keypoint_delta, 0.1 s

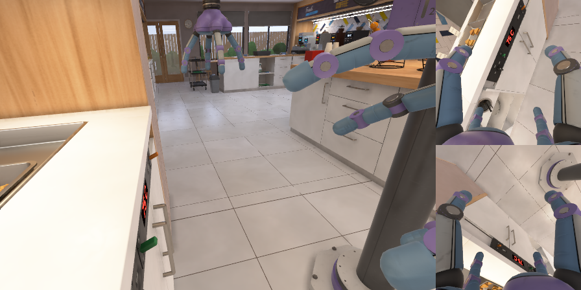R -17 61 841, 0 100 -1, 25 -1 -97, 195, tips 0 -110 179, 109 0 179, 0 109 179, -109 0 179. L 142 112 186, -73 63 28, 32 -4 95, 195, tips 0 110 179, 110 0 179, 0 -110 179, -110 0 179. Camera 1144, -1 41 91, 100 4 0

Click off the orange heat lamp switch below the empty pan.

R499512496490508488509493494 L500500500
